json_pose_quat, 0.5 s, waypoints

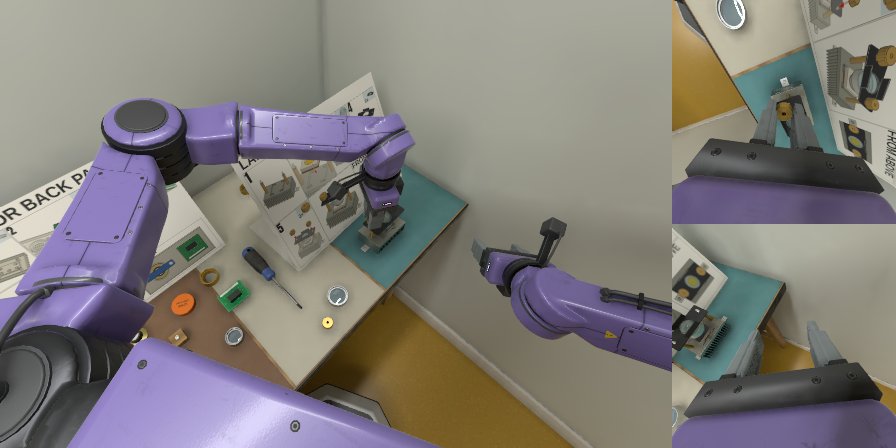R 500 -188 143, 76 10 -64, 13 -99 0, 62. L 507 66 131, -1 0 -100, 84 54 -1, 23. Base. Head 18 56. Camera 118 22 674, 53 17 -83, 31 -95 0
{"right": {"position": [0.500, -0.188, 0.143], "rotation": [0.028, -0.904, -0.058, -0.423], "gripper": 0.062}, "left": {"position": [0.507, 0.066, 0.131], "rotation": [0.007, -0.481, -0.877, 0.003], "gripper": 0.023}, "base": [0.000, 0.000, 0.000], "head": [0.316, 0.976]}

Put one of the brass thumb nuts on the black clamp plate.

{"left": {"position": [0.593, 0.027, 0.116], "rotation": [0.002, -0.367, -0.930, 0.000], "gripper": 0.013}}
